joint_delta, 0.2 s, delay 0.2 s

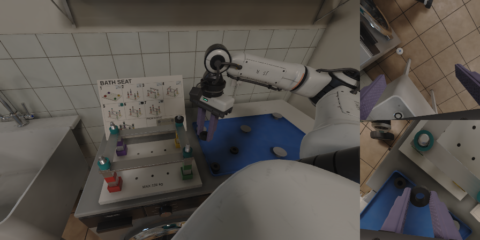R joints 121 89 -107 124 -82 101 -50, 327 -394 172, 1 0 -100, 100 -7 1, 34. L joints 118 52 -90 107 -67 105 -93, 400 240 286, 0 0 -100, -48 88 0, 128. Torso joints 387. Base. Head -46 37. Camera 130 -62 520, 56 -57 -60, -72 -70 0

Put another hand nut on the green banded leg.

R519425546518578523423466 L500501500500500500500500 B500500500
